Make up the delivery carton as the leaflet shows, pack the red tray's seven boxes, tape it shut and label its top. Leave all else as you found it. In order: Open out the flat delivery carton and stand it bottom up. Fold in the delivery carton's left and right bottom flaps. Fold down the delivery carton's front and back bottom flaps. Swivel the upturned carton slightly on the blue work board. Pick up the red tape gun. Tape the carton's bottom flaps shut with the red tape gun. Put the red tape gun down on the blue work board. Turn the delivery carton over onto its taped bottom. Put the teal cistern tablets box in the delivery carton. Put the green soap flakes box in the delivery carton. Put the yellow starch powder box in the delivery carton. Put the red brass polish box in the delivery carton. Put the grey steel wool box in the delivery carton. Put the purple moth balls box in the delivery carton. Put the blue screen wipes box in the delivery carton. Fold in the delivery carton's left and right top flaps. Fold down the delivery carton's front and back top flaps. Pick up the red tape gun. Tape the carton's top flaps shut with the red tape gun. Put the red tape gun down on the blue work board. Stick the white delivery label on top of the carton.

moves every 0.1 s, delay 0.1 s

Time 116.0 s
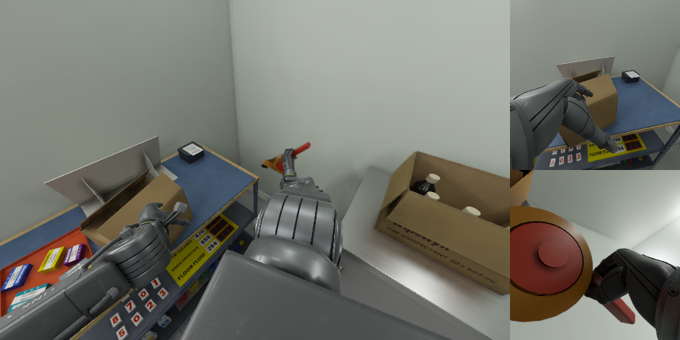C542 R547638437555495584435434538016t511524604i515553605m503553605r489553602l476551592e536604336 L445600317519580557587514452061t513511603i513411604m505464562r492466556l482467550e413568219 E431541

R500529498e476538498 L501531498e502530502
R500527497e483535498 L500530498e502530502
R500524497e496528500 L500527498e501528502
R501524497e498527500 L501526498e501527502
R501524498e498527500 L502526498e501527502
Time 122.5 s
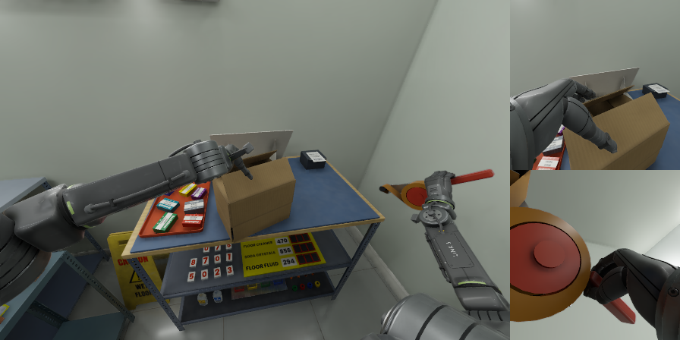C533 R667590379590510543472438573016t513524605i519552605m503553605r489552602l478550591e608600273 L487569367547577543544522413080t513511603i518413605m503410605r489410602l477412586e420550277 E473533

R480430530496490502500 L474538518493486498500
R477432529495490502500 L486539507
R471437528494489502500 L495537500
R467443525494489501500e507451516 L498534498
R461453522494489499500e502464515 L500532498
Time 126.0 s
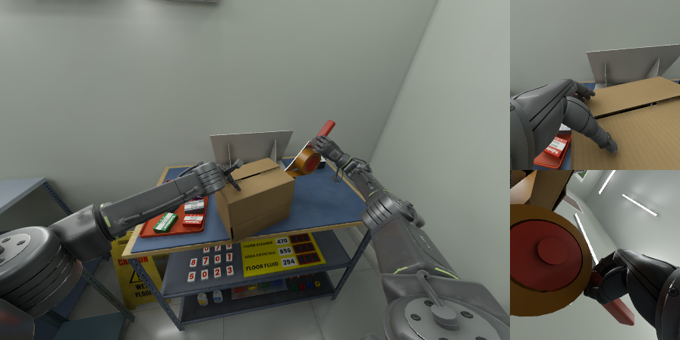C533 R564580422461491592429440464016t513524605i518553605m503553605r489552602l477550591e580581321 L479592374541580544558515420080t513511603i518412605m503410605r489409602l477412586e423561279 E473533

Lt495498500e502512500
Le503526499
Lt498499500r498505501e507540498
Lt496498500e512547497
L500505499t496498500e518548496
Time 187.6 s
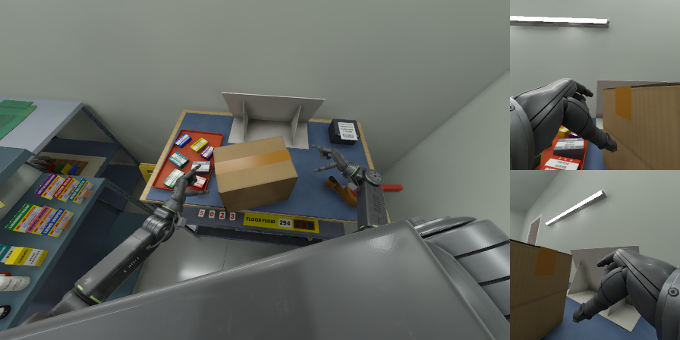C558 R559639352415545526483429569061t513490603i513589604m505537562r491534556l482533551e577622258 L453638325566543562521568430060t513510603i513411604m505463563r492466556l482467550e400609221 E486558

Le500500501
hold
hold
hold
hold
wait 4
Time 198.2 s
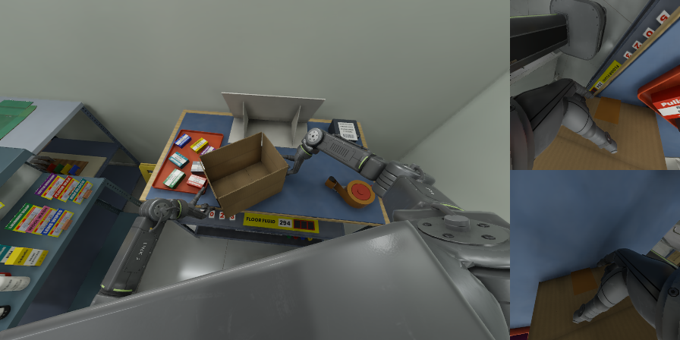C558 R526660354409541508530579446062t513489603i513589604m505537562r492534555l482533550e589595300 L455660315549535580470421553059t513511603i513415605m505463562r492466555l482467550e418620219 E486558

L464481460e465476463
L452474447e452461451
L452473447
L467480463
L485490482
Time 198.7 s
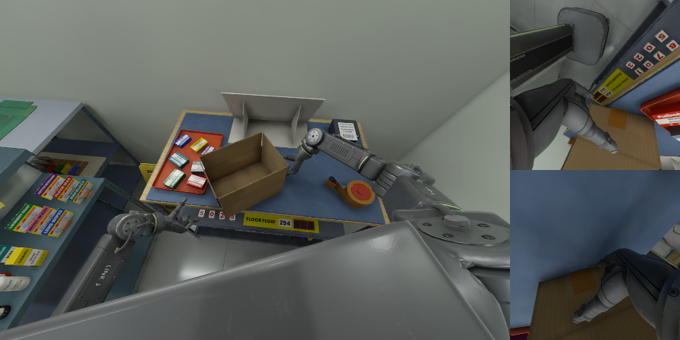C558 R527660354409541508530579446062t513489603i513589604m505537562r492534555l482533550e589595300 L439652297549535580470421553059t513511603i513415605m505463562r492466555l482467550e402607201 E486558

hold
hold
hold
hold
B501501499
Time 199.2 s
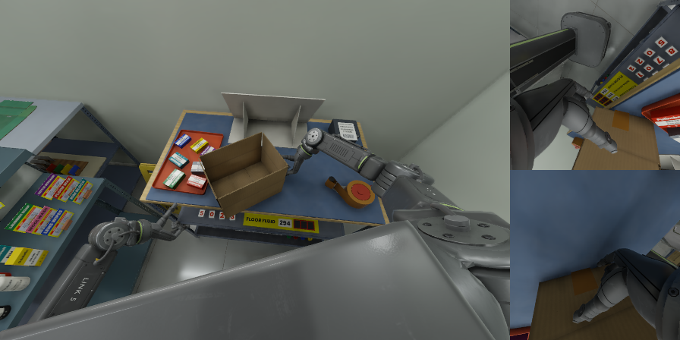C558 R526660354409541508530579446062t513489603i513589604m505537562r492534555l482533550e589595300 L437650295549535580470421553059t513511603i513415605m505463562r492466555l482467550e401605199 E486558

B505507491
B513518476
B522530460
B530538448
B534543442
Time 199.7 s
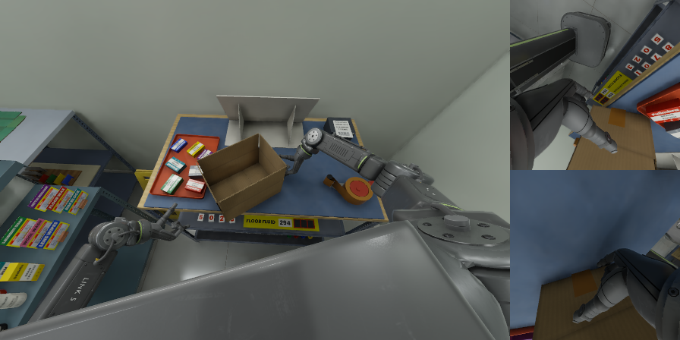C558 R525660355409540508530579447062t513489603i513589604m505537562r492534555l482533550e585595300 L436650295549535580470421553059t513511603i513415605m505463562r492466555l482467550e396605204 E486558

B534543441
B531540445
B525532455
B517521470
B507509487
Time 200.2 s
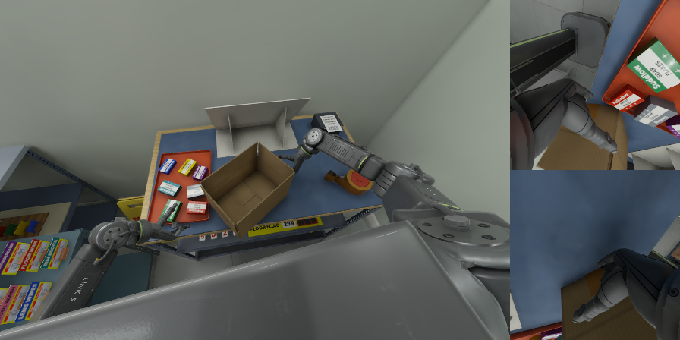C558 R528660354409541508531579446062t513489603i513589604m505537562r492534555l482533550e591595299 L438651294549535580470421554059t513511603i513415605m505463562r492466555l482467550e402605200 E486558

hold
hold
hold
hold
hold
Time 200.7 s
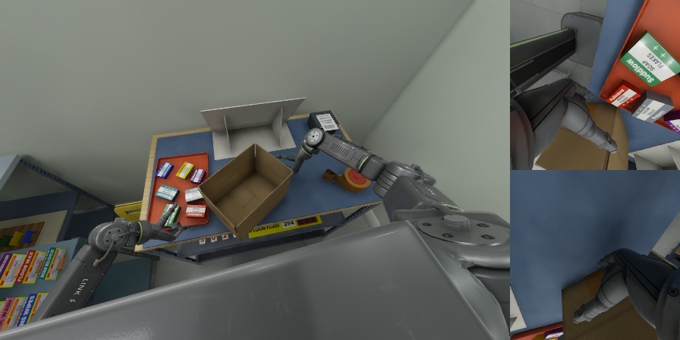C558 R526660355409540508530579447062t513489603i513589604m505537562r492534555l482533550e588595300 L436650295549535580470421553059t513511603i513415605m505463562r492466555l482467550e400605200 E486558

hold
E507501
E529503
L501499498 E559505
E583507
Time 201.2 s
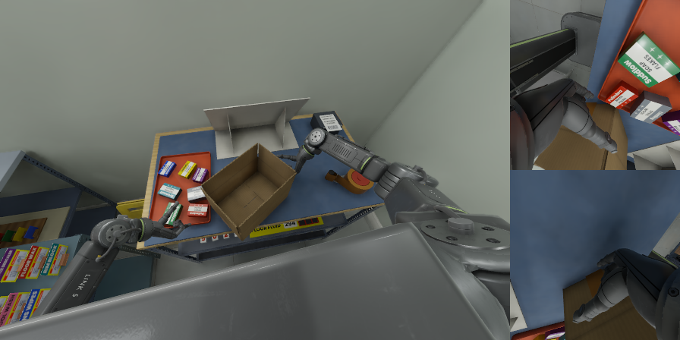C558 R534660353410541514527579445062t513489603i513589604m505537562r492534555l482533550e593595294 L441650299554535576474421555059t513511603i513415605m505463562r492466555l482467550e399605206 E490558

E588507
E570506
hold
hold
hold
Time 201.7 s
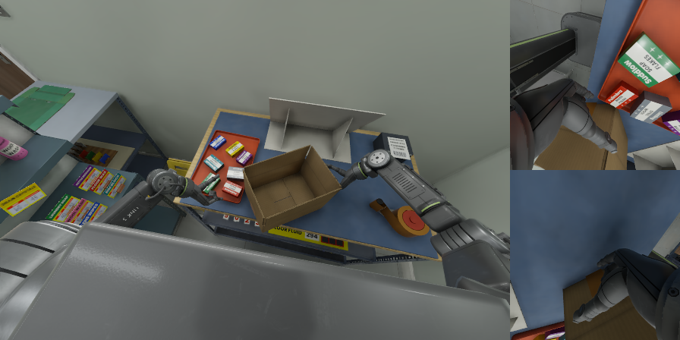C560 R575660333421541546505579439062t513489603i513589604m505537562r492534555l482533550e609595257 L469650317578535552495421561059t513511603i513415605m505463562r492466555l482467550e396605245 E511560

hold
hold
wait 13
R500498499502500501500 L499499500499498499500t500499500i500501500
R501491498512497504500 L498498505494489496500t500494501i500505500
R502482497523494507500 L497497511487479492500t500491501i500504500
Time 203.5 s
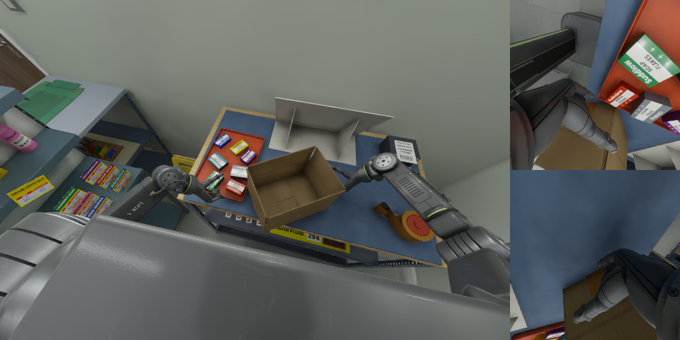C560 R576659332421539547504580440062t513489603i513589604m505537562r492534555l482533550e610595255 L470650317578535552494422562057t513510603i513417606m505463562r492466555l482467550e397605246 E512560

R503476496531493509500 L496496515483472489500t500492501i500501499
R503475496534492509500 L496496517482469488500i500498498
R503475495535491508500 L496496517482469488500t500498500i500497498
R503475495536491507500 L496495518481469489500i500496499
R503476494536490505500 L495495519481469489500t500490501i500505501m500500499r500500499l500500499
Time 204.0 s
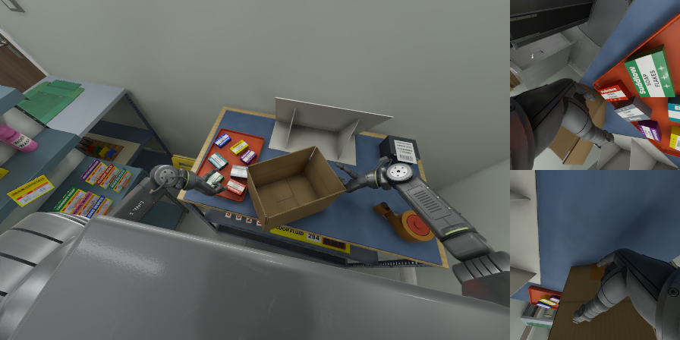C560 R577648331412505547497599483062t512489603i513589603m505537562r492534555l482533550e613596242 L467648326557540572453444568046t513501604i513421606m505463562r492466555l482467550e402610244 E512560

R502476492536490503500 L496495519481468488500t500499500i500502500m500500501r500501500l501500500
R501476491535489500500 L496495519482468488500t500501500e521515497
R501476489535489498500 L496495519482469488500m500500501r500500501e523515499
R501477487535488495500 L495494519482469488500
R502478486534488492500 L495494519482469488500
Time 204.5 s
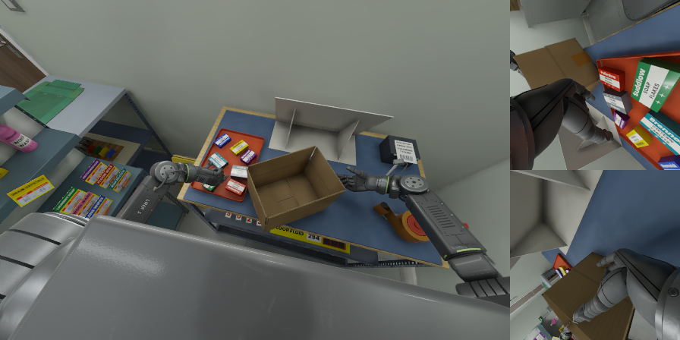C560 R578638328406484530493595531062t512489603i513589603m505537562r492534555l482533550e612599235 L465647334531553579419471551044t513499605i513422606m505463563r492467555l483467550e409615243 E512560

R501479484533488489500 L496494520481468489500
R501479483532488487500 L496495520481468489500
R501480481531489484500 L495495521481468488500
R501481479531490482500e506492479 L495494521482469488500
R500482477530492480500 L494494521482469488500
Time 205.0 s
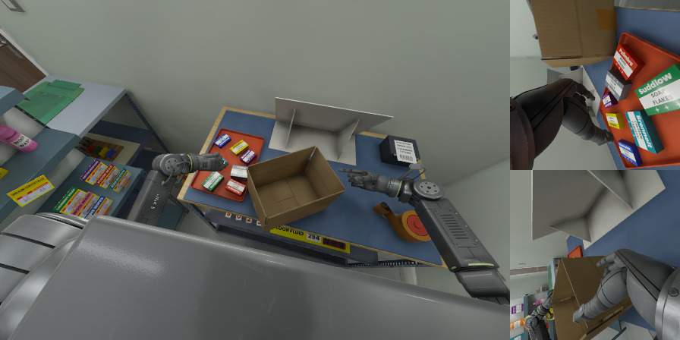C560 R578628319400495502498565576062t512489603i513589603m505537562r492534555l482533550e613599225 L461645344503574567400499505045t513500605i513421606m505463563r492466556l483467550e423622247 E512560

R500483475529494479500 L494494521482469489500
R500485474528495477500 L494495521481468489500e525506522
R500486474527496476500 L494496521481468488500e516502524
R500487474526496475500 L494502522482468488500e507499525
R500487474524496474500 L493512521483470489500e510500523
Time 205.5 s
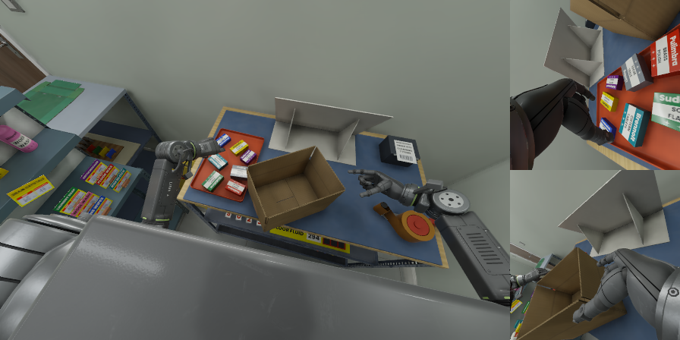C560 R579622308405530499507524597062t512489603i513589603m505537562r492534555l482533550e614593210 L458644353492591541411512456045t513500605i513421606m505463563r492466556l483467550e431624257 E512560

R500487475523495473500 L494534518485475491500e506499516
R501488476522495472500 L495550513489480493500e506500509
R502489477520495470500 L497542507494488496500
R503491477518496469500 L498523502
R504492478516496468500
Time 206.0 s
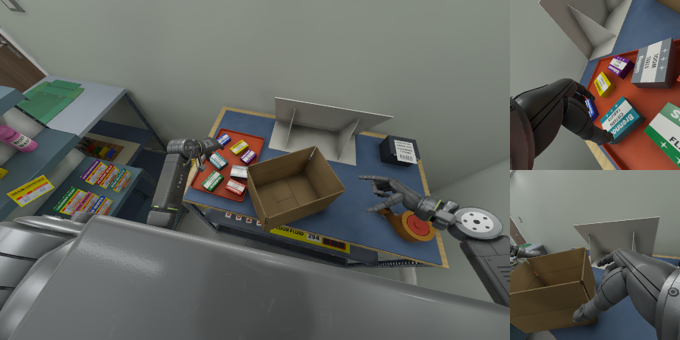C560 R581618298426567510502487599062t512489603i513589603m505537562r492534555l482533550e612587195 L457659359493598521431510428045t513500605i513421606m505463563r492466556l483467550e434624262 E512560

R505493480514496467500 L499501498500500500500
R505494482511496466500e489491477
R506496484508496465500e483501480
R507498486505498464500e482505483
R507499488503499466500e485505487
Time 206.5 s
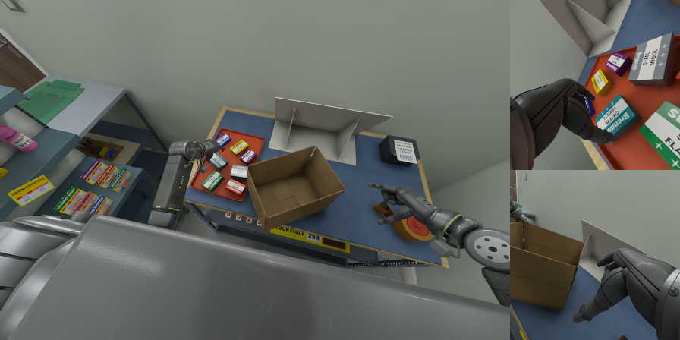C560 R585617290468592523484471594062t512489603i513589603m505537562r492534555l482533550e605585184 L456660359493598520431510428045t513500605i513421606m505463563r492466556l483467550e434624262 E512560

R505499492502500476500e492502492
hold
hold
hold
hold
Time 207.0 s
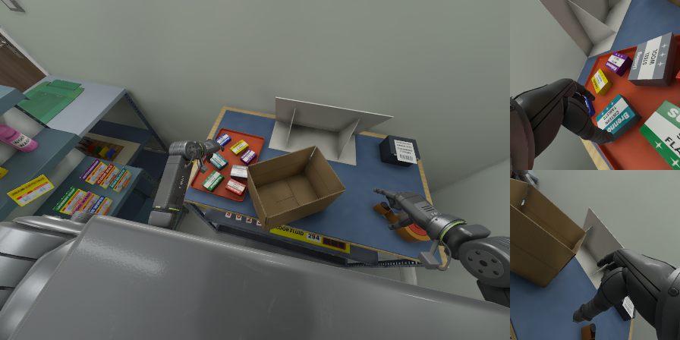C560 R588616288494597525476474594062t512489603i513589603m505537562r492534555l482533550e603586182 L457660359493598521431510428045t513500605i513421606m505463563r492466556l483467550e434624262 E512560

hold
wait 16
L500507499t500501500i500499500
L501514498500501500500
L501518498
L501518499t500498500i500502500
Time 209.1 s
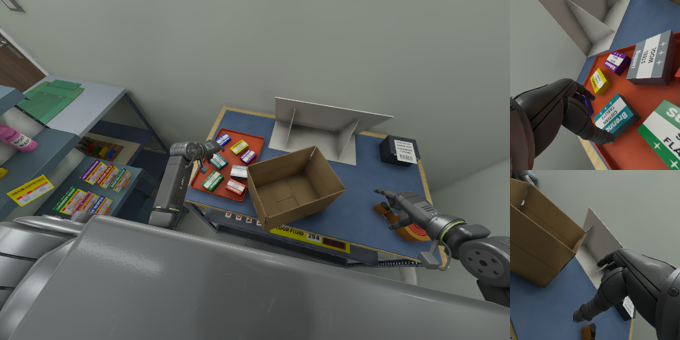C560 R588616288493597525476474594062t512489603i513589603m505537562r492534555l482533550e603586182 L457662359493598520431510428046t513501605i513421606m505463563r492466556l483467550e435624262 E512560

L500518499t500496500i500504500
L500517499t500496500i500504500
L499512499t500496500i500504500
Lt500497500i500504500
Lt500497500i500504500
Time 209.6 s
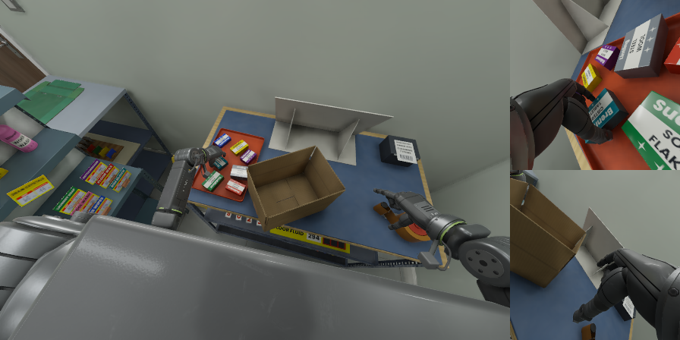C560 R588616288493597525476474594062t512489603i513589603m505537562r492534555l482533550e603586182 L457670359493598520431510429039t513496605i513426606m505463563r492466556l483467550e436624262 E512560

Lt500497500i500504500
Lt500497500i500504500
L500498499t500497500i500504500
L500494499t500498500i500503500m500500499
L500485499t500493500i500507500m500500498r500500498l500500498
L499463498501503498500t500488499i500511499m500500497
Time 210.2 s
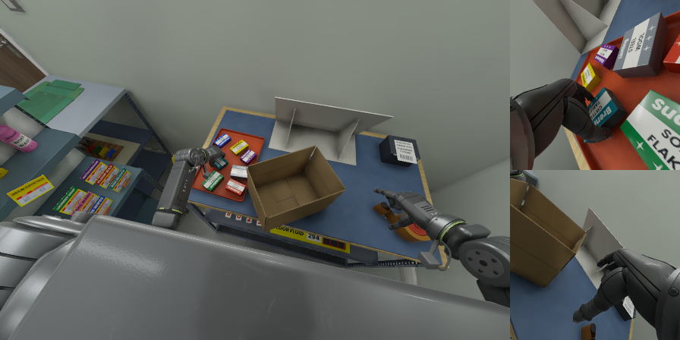C560 R588616288493597525476474594062t512489603i513589603m505537562r492534555l482533550e603586182 L457670359493598520431510429035t513494605i513430606m505463563r492466556l483467550e436624262 E512560

L499443497503506497500m500500497r500500497l500500498
L500435493506514493500t500487499i501512499m500500497l500500498
L500439490509521490500i501512499m500500497r500500498
L501453488511528487500r500500498l500500498
L501467487512530485500m500500497r500500498
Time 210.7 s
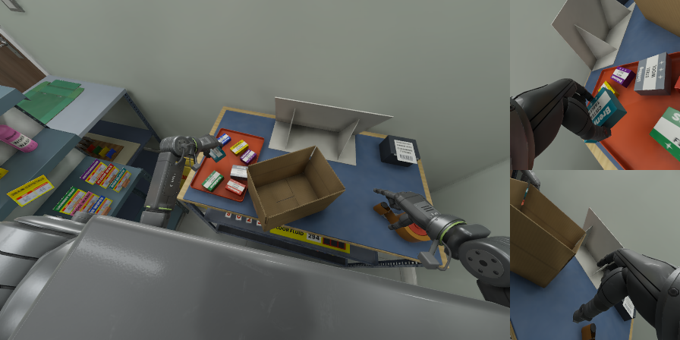C560 R588616288493597525476474594062t512489603i513589603m505537562r492534555l482533550e603586182 L458645357506596529420522444032t513492605i512431605m505463558r492466552l482467547e426622262 E512560

L501480487513532484500e472488504
L502488488513532484500m500500498r500500498l500499498e469484508
L503491487512532483500m500500498r500500498e468481514
L505490486510531481500e472480519
L510485483506529478500e478481522
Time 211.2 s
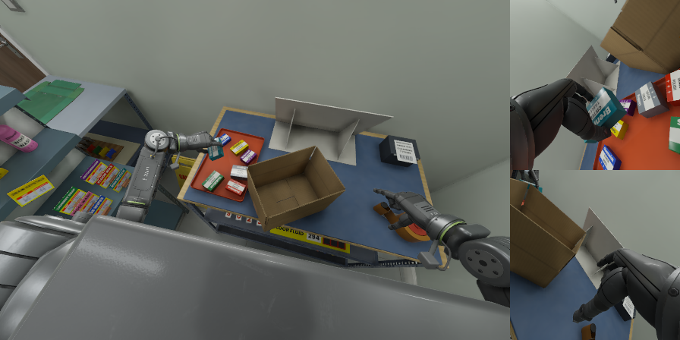C560 R588617288493597525476474594062t512489603i513589603m505537562r492534555l482533550e604586182 L461637352543584534413548493033t513492605i512431605m505463554r492466549l482466544e413615266 E512560

L516478480501526476500m500499499r499499499l500499499e484482522
L525468476494520474500e486484517
L533459472486514473500e485485510
L538452470478507474500e484488501
L541450469472502477500r500499499l500500499e488495492
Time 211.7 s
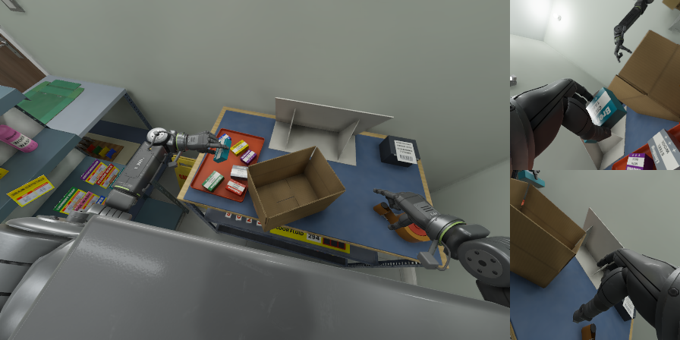C560 R588617288494597525476474594062t512489603i513589603m505537562r492534555l482533550e604586182 L473624341579561510438578514033t513492605i512431605m505462553r491466548l482465543e406608271 E512560

L543449470469497481500
L545450471468495485500
L551453472469493491500
L555459474473492497500
L558468478480492506500
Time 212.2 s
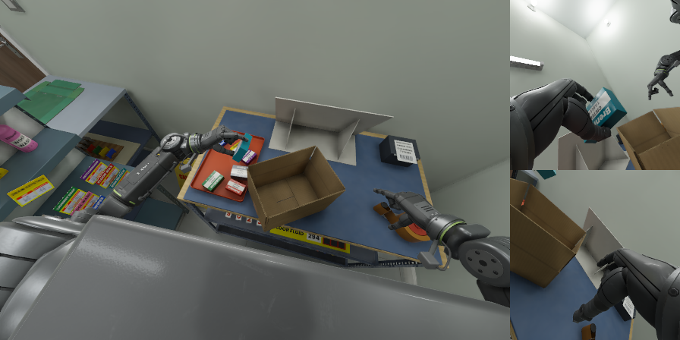C560 R588616288494597525476474594062t512489603i513589603m505537562r492534555l482533550e604586182 L494602328591541492458586472033t512492605i512431605m505462553r491465547l482465543e403607268 E512560

L556478483487493512500
L544488489494494513500
L530494494499496512500
L521498496501497511500
L518500497502498511500
